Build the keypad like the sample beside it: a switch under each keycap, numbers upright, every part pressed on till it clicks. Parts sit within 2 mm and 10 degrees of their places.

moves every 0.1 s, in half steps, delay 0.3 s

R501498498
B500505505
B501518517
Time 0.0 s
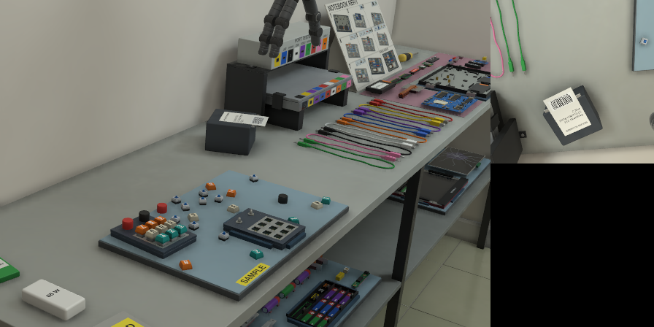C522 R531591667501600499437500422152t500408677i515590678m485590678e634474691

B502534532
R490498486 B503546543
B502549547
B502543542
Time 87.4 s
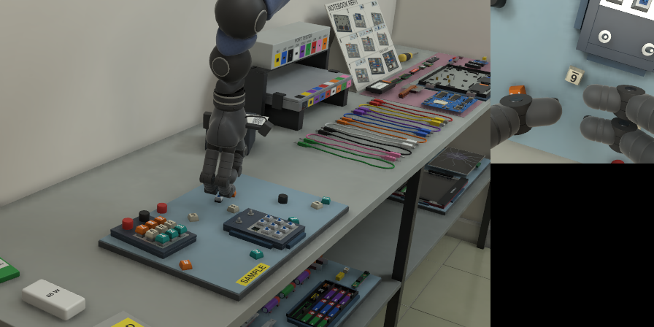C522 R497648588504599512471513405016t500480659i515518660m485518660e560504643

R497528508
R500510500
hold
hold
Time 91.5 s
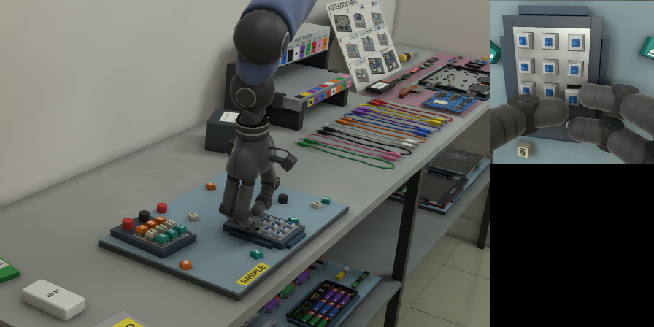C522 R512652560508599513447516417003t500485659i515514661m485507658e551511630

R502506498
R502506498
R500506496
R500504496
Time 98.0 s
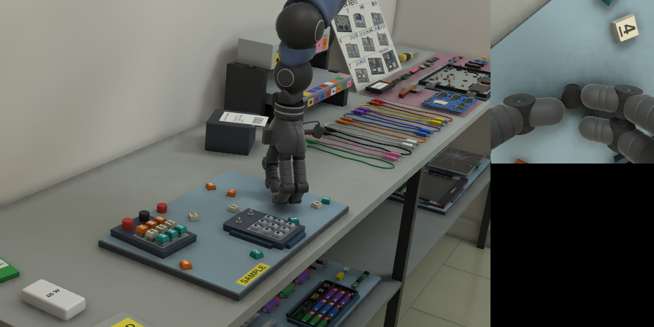C522 R526658598499600500535500407011t500482659i515516661m485516660e579505668

Rt500499500m500495500
Rt500502500i500499500m500500499
Rt500504499i500497499m500500499
Rt500505499i500496499m500499499
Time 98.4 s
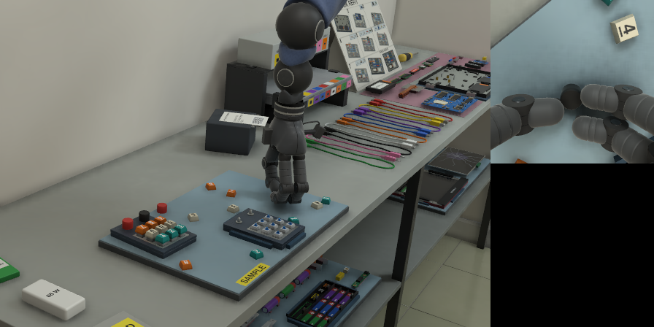C522 R526658598500600500535500407009t500481658i515516660m485510660e579506668

Rt500504498
R500478496t500504498i500495498
R497442492500496500500
R488430477500484500500t500504498e504450483
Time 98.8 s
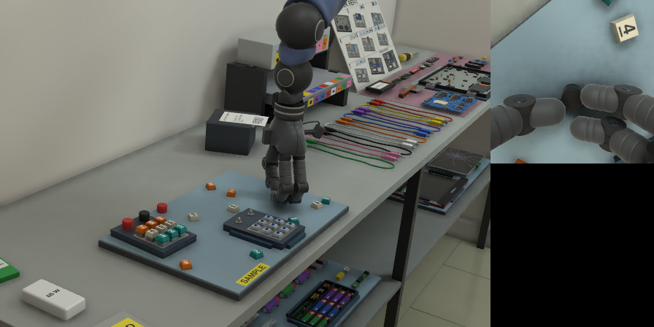C522 R526658598499600500535500407007t500483659i515516660m485508659e579505668

R475452454502468500500e476462458
R459482430502452498500e449482439
R447496413502438498500e436492422
R447500411500436500500e437494420
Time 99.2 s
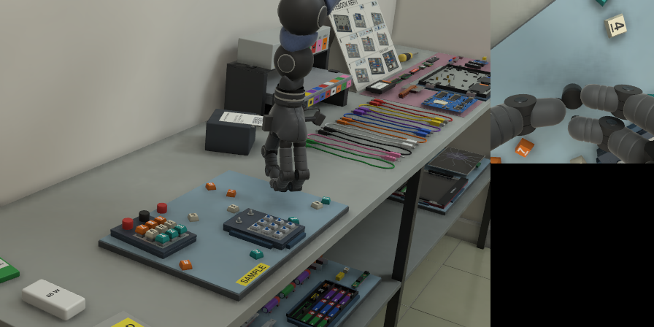C522 R525648596499600500543500410006t500483659i515516661m485507659e579497664

R456504420500442500500
R468506441500456502500
R480512464500474502500
R492510483500488502500
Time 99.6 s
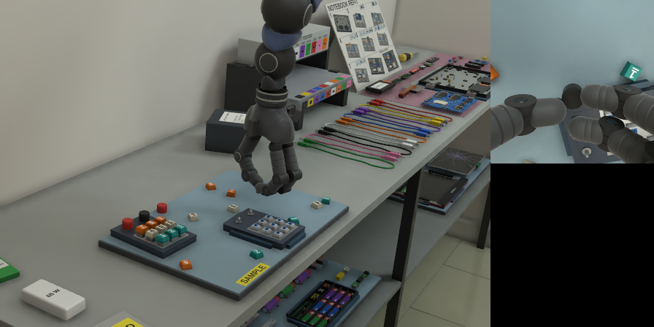C522 R514647579500600500576500435006t500483659i515516661m485507659e566495647

R497504494
hold
hold
hold
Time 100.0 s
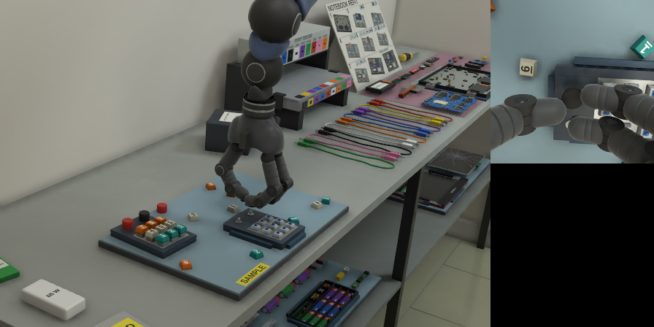C522 R511650572500600500586500449006t500483659i515516661m485507659e562497643

R500500496
R500506496
R500510496
R502510496
R502510498
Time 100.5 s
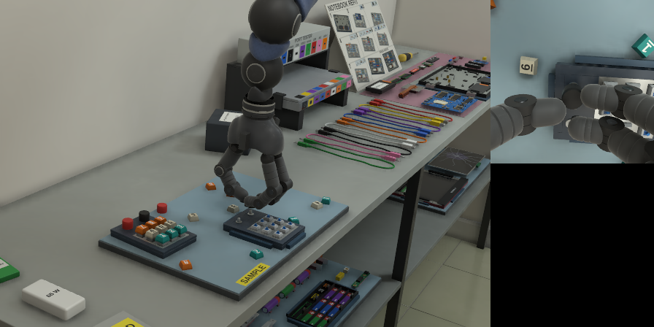C522 R511650572500600500586500449006t500483659i515516661m485507659e562497642

R502510498
R500508498
hold
hold
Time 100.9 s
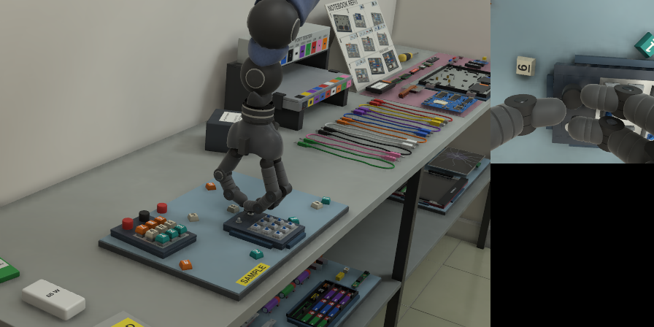C522 R511652572500600500586500449006t500483659i515516661m485507659e561499642

hold
Rt500503499i500496499
R502500498t500501500i500499500
Rt500499500i500501500m500501500
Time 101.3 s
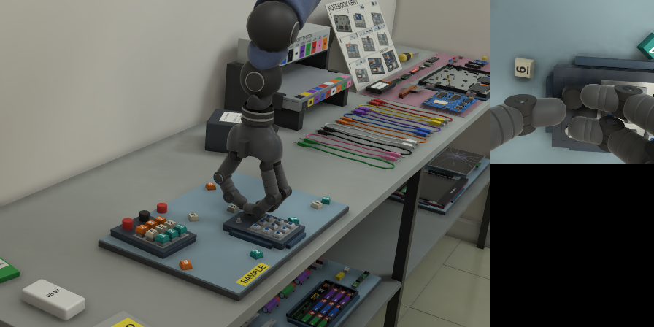C522 R510653572500600500586500449006t500483659i515516660m485507659e561500642

Rt500497500i500503500m500503500
Rt500496500i500504500m500504500
Rt500496500i500504500m500504500
Rt500499500i500501500m500508501
Ri500499500m500507501
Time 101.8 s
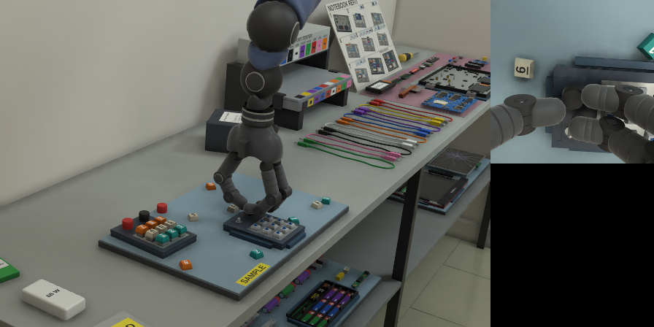C522 R511653572500600500586500449009t500481659i515518660m485509659e561500642

Rm500506501
hold
hold
hold
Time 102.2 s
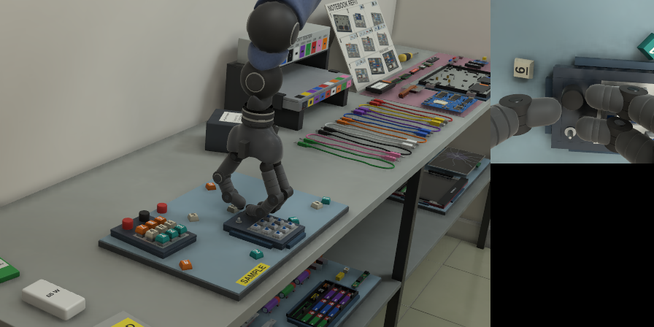C522 R511654572500600500586500449016t500479659i515520661m485516660e561500643

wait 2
R502494496
R504484496
R510478497e508484501
R524484496
R533496492
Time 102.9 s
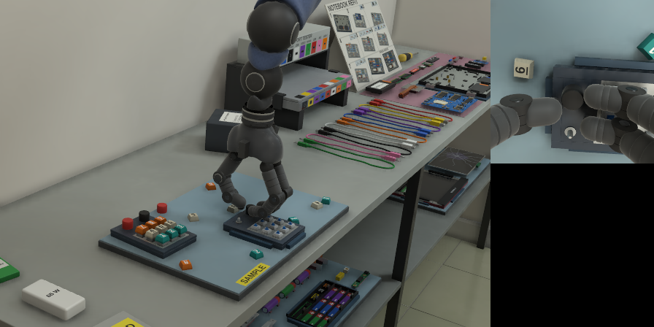C522 R511653572500600500586500449016t500480659i515519660m485518660e561499643

R522508496
R506518499
R496526500
R496526500
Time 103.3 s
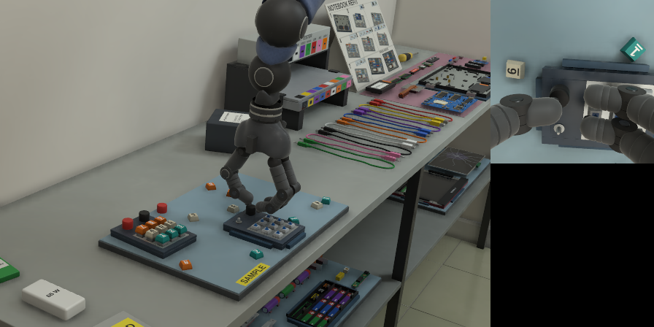C522 R516651571499600500586501449016t500480659i515519660m485518660e563498644

R498522500
R502518498t500496506
Rt500494507
Rt500493509
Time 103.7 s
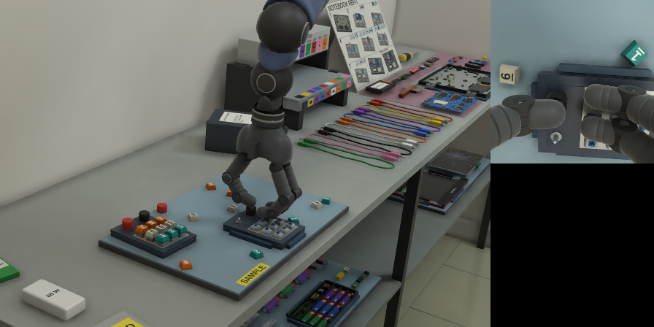C522 R514654572499600500586501449012t500484653i515519660m485518660e562500644

R502508498498500496500t500492510
R500486496498502496500t500491510e504492504
R485468495500510496500t500491510
R455468497500526498500t500492507
R425478494500544500500t500500499
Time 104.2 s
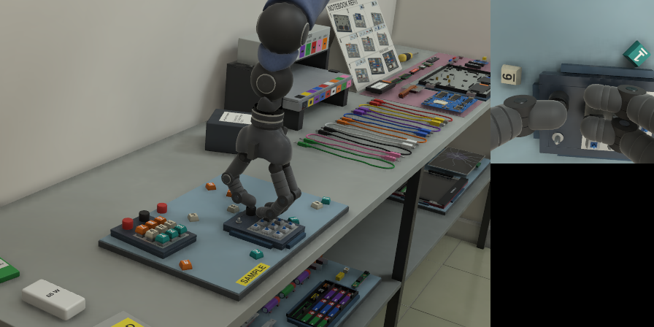C522 R515653572499600500586501449012t500484655i515519660m485518660e563499644

R401490492500560500500t500504496e471534475
R391498493500566500500t500505495e464542466
R399502494500560500500e466546467
R419512494500548502500e471544471
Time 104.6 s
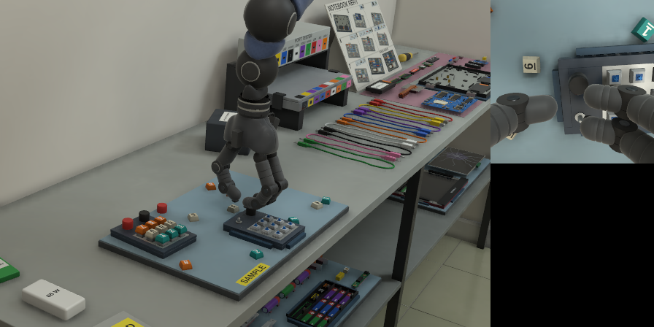C522 R503648571500600500572500431020t500476663i515519660m485518660e560500640

R449528497500530502500
R476536497500516502500
R494526497
hold
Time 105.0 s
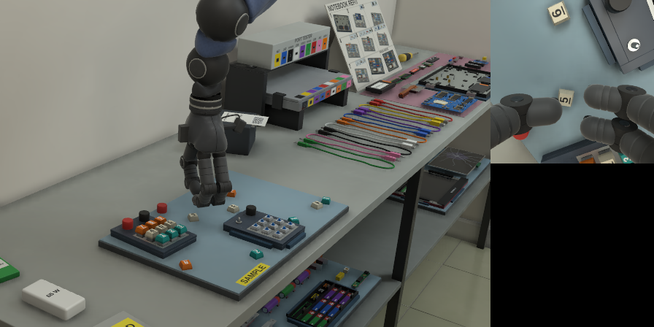C522 R484650571501600500539499408016t500480659i515519660m485518660e554509634

hold
hold
R502508498
R502518498
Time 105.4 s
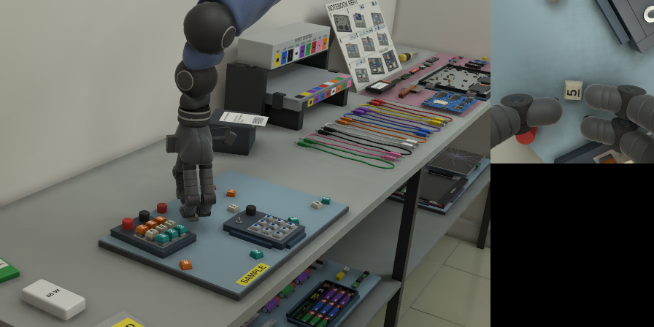C522 R482655570500600500535499406016t500480659i515519660m485518660e553512634

R502518498
R500510498
hold
hold
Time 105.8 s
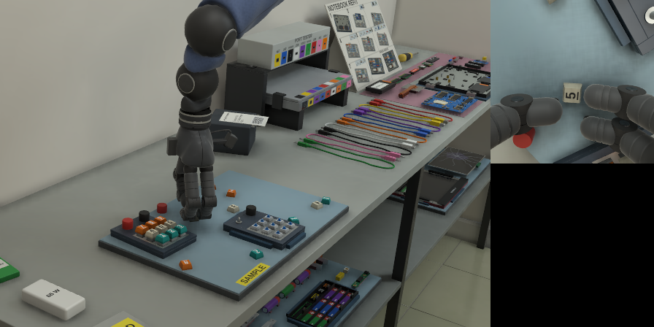C522 R482657570500600500536499407016t500480659i515519660m485518660e552514634

hold
Rt500504500i500494500m500495500
hold
Rt500504500m500495500
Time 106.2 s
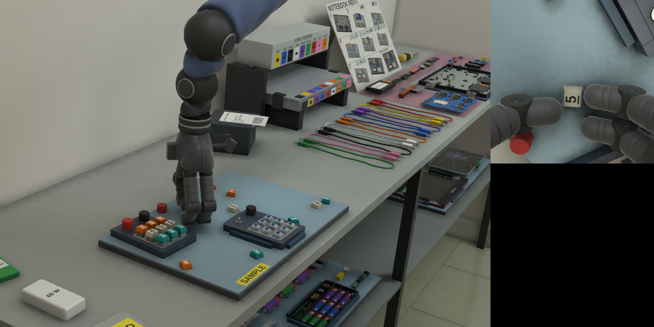C522 R482658570500600500536500407016t500480659i515519660m485518660e552514634

Rt500504500i500494500m500495500
Rt500499499i500499499m500495500
Rm500495500
Rt500501499i500498499m500500499
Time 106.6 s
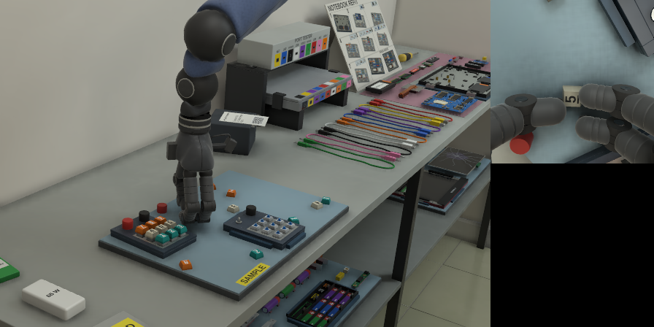C522 R482658570500600500536500407008t500483659i515515661m485513660e552514634

Rt500504499i500497499m500500499
Rt500506498i500495498m500499499
hold
R504480498
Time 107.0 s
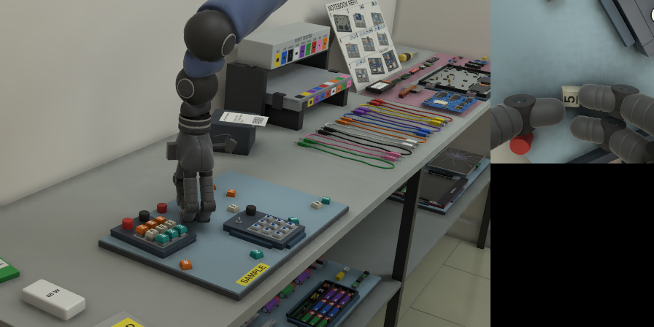C522 R482658570500600500536500407006t500483659i515514661m485510659e552514634

R508444495500496500500
R521432492500490502500i500494497
R547452485502478500500e515456505
R574480476502466500500e515464507
R589492471500458500500e515470510
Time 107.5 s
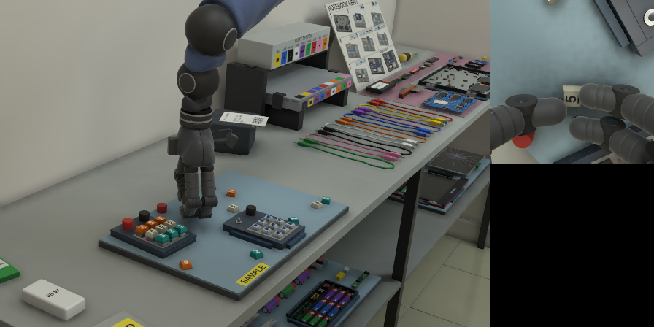C522 R483651570500600500538500407005t500484659i515515661m485508659e554508635

R599496470500454498500e518472516
R603500469500452498500e513478511
R597504470500454498500e511484507
R586506473500462498500e506490503
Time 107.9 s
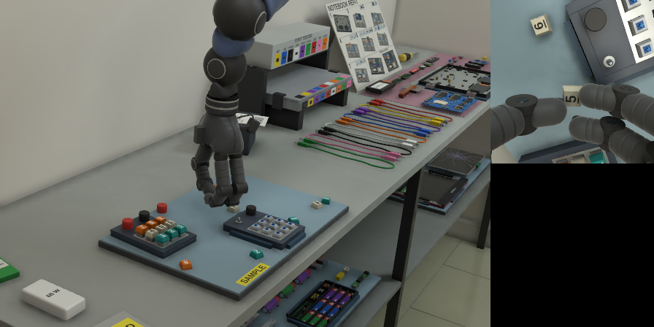C522 R499647566499600500559501419005t500484659i515515661m485508659e558500637

R564510479500472498500
R539514488500482498500
R517512494
R506506495500498500500
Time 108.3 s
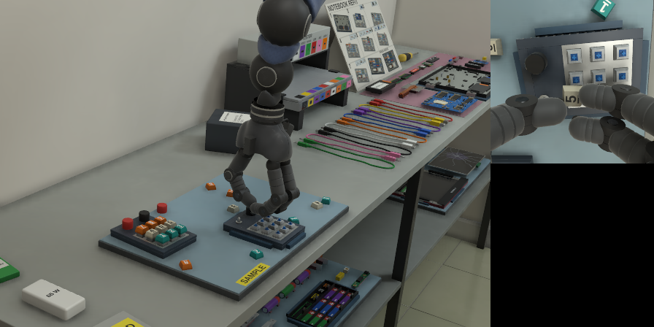C522 R518648560499600500581501441005t500484659i515515661m485508659e560497638

hold
hold
hold
hold
